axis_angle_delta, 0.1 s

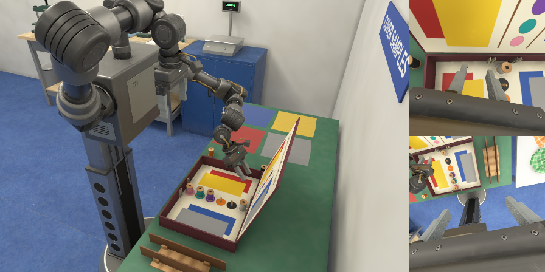R 343 -179 1362, 0 0 -100, 0 -100 0, 110. L 520 107 915, 59 -13 -80, -25 -97 -3, 38. Base. Camera 699 -841 1752, -30 77 -56, 93 37 0

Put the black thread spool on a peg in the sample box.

right position: 0.0 0.1 0.0; rotation: -0.73 -0.68 0.00 0.1
left position: -0.1 4.6 -0.1; rotation: 0.22 0.71 -0.67 5.9
base: 0.0 0.0 0.0
